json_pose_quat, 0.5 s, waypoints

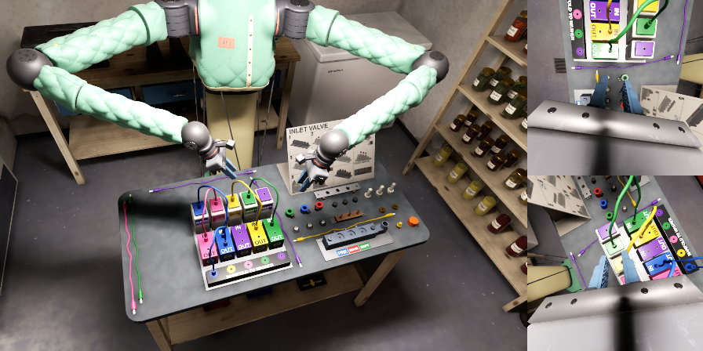R 631 -51 285, 5 56 -82, 100 -8 0, 24. L 702 182 286, -1 -33 -94, -100 2 0, 26. Base. Camera 1426 -118 1210, -64 14 -76, 13 99 8
{"right": {"position": [0.631, -0.051, 0.285], "rotation": [0.200, -0.700, -0.650, -0.218], "gripper": 0.024}, "left": {"position": [0.702, 0.182, 0.286], "rotation": [0.121, 0.690, -0.703, 0.118], "gripper": 0.026}, "base": [0.000, 0.000, 0.000]}

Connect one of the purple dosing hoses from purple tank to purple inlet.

{"right": {"position": [0.695, -0.053, 0.286], "rotation": [0.141, -0.534, -0.828, -0.093]}, "left": {"position": [0.629, 0.216, 0.287], "rotation": [0.034, 0.868, -0.491, 0.060]}}
